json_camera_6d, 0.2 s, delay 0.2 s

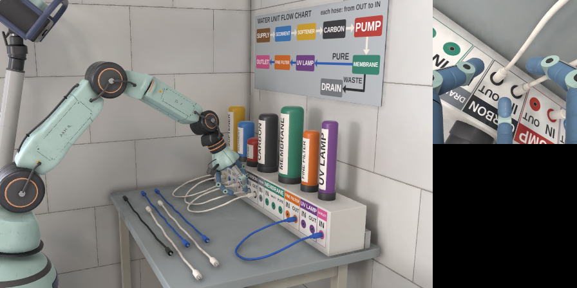R 80 145 1490, 47 85 23, -40 -2 91, 55, tips 0 -34 147, 31 17 147, -32 18 147. Base. Camera 523, 0 -98 -20
{"arm": {"position": [0.080, 0.145, 1.490], "rotation": [-0.783, 0.524, -0.336, -0.404, -0.018, 0.915], "gripper": 0.055, "thumb": [0.000, -0.034, 0.147], "index": [0.031, 0.017, 0.147], "middle": [-0.032, 0.018, 0.147]}, "base": [0.000, 0.000, 0.000]}

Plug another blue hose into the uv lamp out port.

{"arm": {"position": [0.027, 0.129, 1.427], "rotation": [-0.881, 0.468, 0.064, 0.040, -0.062, 0.997], "gripper": 0.051, "thumb": [0.000, -0.034, 0.147], "index": [0.029, 0.017, 0.146], "middle": [-0.029, 0.017, 0.147]}, "base": [0.000, 0.000, 0.000]}
